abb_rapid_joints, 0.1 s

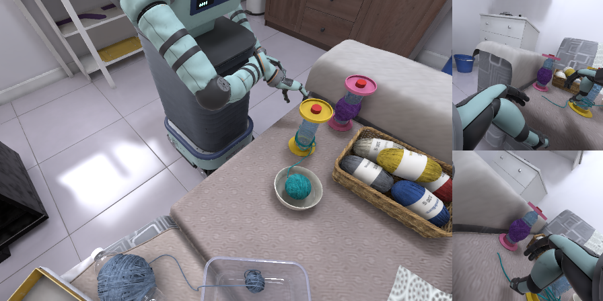R joints 72 11 -96 96 15 -91 128, 416 147 100, 27 22 -94, 86 38 33, 45, tips 13 10 104, 18 68 105, 3 68 105. L joints -40 15 -18 117 42 20 24, 253 212 87, 66 -56 -50, -65 -76 0, 68, tips 13 1 105, 18 -80 105, 3 -80 105. Torso joints 83. Camera 735 -471 677, -46 37 -81, 67 74 -4
T_ROB_R: MoveAbsJ [72.1,11.0,-95.6,96.2,15.3,-90.8,128.1], vmax, fine, tool0;
T_ROB_R: g_MoveTo 45.4;
T_ROB_R: Set_thumb [12.7,10.1,104.1];
T_ROB_R: Set_index [17.9,68.0,105.1];
T_ROB_R: Set_middle [3.2,68.3,105.0];
T_ROB_L: MoveAbsJ [-40.2,14.6,-18.0,117.3,41.9,19.7,24.5], vmax, fine, tool0;
T_ROB_L: g_MoveTo 68.0;
T_ROB_L: Set_thumb [12.7,0.7,104.9];
T_ROB_L: Set_index [17.9,-79.9,105.4];
T_ROB_L: Set_middle [3.3,-79.9,105.3];
Set_torso [83.0];

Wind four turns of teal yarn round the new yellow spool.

T_ROB_R: MoveAbsJ [69.5,18.3,-95.7,108.3,15.2,-97.3,128.9], vmax, fine, tool0;
T_ROB_R: Set_thumb [13.0,10.1,104.0];
T_ROB_R: Set_index [18.0,68.2,105.0];
T_ROB_R: Set_middle [3.2,68.3,105.4];
T_ROB_L: MoveAbsJ [-40.2,14.6,-17.9,117.4,42.0,19.6,24.5], vmax, fine, tool0;
T_ROB_L: g_MoveTo 68.4;
T_ROB_L: Set_thumb [12.8,0.7,104.9];
T_ROB_L: Set_index [17.8,-79.6,105.9];
T_ROB_L: Set_middle [3.3,-79.7,105.3];
